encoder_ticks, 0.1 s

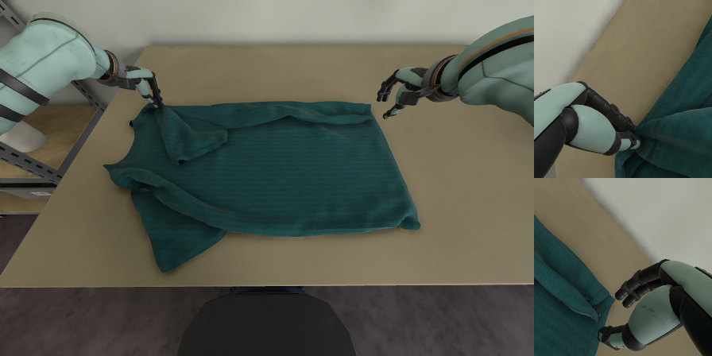R joints 74 84 -40 119 82 -84 82, 606 -274 81, 17 0 -99, 99 0 17, 35, tips 12 15 105, 17 63 105, 3 64 105. L joints 78 72 -44 89 93 -76 44, 680 303 33, 0 1 -100, -98 22 0, 0, tips 12 -31 106, 18 -42 105, 3 -42 106. Torso joints 90. Base. Head 0 40. Camera 258 0 360, 49 0 -87, 0 -100 0
2893,3005,1596,3403,2979,1091,2985,35,12,15,105,17,63,105,3,64,105,2938,2872,1544,3066,3103,1180,2554,0,12,-31,106,18,-42,105,3,-42,106,90,0,0,2048,2048,2503

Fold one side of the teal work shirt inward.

2893,3004,1596,3403,2979,1091,2985,36,12,15,105,17,63,105,3,64,105,2932,2871,1542,3066,3095,1185,2558,0,18,-71,83,14,-16,91,4,-29,98,90,0,0,2048,2048,2503
